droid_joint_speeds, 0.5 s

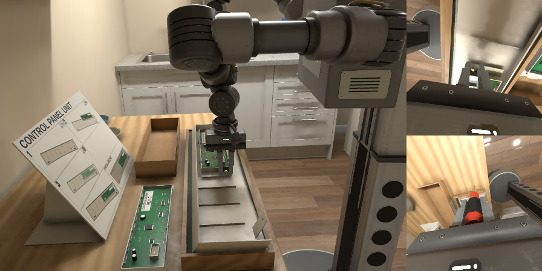R joints 133 44 -126 128 -69 23 72, 420 -310 280, -1 0 -100, -99 -11 1, 28. L joints 94 18 -119 125 -65 -11 109, 384 149 65, -1 0 -100, 99 11 -1, 18. Torso joints 774. Base. Camera 374 969 516, 8 -92 -38, -100 -7 -3

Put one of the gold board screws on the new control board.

[0.00, 0.00, 0.00, 0.00, 0.00, 0.00, 0.00, 1.00, 0.00, 0.00, 0.00, 0.00, 0.00, 0.00, 0.01, 0.90, 0.000, 0.000, 0.000, 0.000]
